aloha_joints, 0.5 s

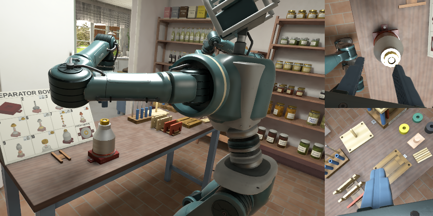R joints 133 75 -99 131 -95 103 79, 387 -345 366, 50 -28 -82, -49 -87 0, 0. L joints 84 65 -66 118 -84 108 122, 386 290 252, 1 1 -100, 94 -35 1, 46. Torso joints 347. Base. Camera -256 727 470, 61 -74 -28, -75 -65 10
[1.469, 1.141, -1.150, 2.053, -1.467, 1.884, 2.129, 0.41, 2.320, 1.308, -1.722, 2.281, -1.665, 1.800, 1.379, 0.00, 0.347, 0.000, 0.000, 0.000]

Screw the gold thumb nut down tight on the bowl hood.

[1.516, 1.180, -1.136, 2.061, -1.413, 1.925, 2.113, 0.41, 2.320, 1.308, -1.722, 2.281, -1.665, 1.800, 1.380, 0.03, 0.347, 0.000, 0.000, 0.000]
